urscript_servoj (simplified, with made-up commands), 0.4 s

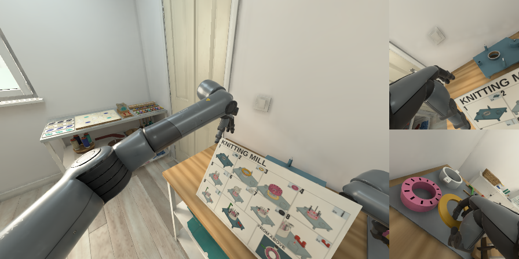R joints -49 73 33 114 58 -113 147, 217 -647 861, -1 -1 -100, -85 -52 2, 6, tips 16 30 107, 25 61 109, 6 44 65, -13 42 57. L joints 94 8 -53 64 68 -74 23, 604 -232 1083, 0 1 -100, -65 76 0, 96, tips 17 13 122, 29 -106 123, 6 -107 125, -18 -107 121. Torso joints 580. Base. Head -10 27. Camera 140 -17 1365, 87 -16 -46, -18 -98 0
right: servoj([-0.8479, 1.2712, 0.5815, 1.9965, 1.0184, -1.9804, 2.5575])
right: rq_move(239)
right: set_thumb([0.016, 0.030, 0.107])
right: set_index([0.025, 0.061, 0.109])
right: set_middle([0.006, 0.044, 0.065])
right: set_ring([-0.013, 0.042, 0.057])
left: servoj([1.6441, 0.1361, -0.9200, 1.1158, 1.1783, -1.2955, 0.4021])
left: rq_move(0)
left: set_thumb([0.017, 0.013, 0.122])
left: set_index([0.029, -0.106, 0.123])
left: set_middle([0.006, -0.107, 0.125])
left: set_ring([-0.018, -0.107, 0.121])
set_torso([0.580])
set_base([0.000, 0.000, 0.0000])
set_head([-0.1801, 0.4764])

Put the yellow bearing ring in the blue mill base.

right: servoj([-0.9561, 1.3431, 0.6350, 1.9837, 0.8811, -1.8291, 2.2689])
right: rq_move(255)
right: set_thumb([0.018, 0.039, 0.104])
right: set_index([0.024, 0.051, 0.103])
right: set_middle([0.006, 0.045, 0.063])
left: servoj([1.6446, 0.1381, -0.9189, 1.1192, 1.1783, -1.2971, 0.4035])
set_torso([0.579])
set_base([0.000, 0.000, 0.0003])
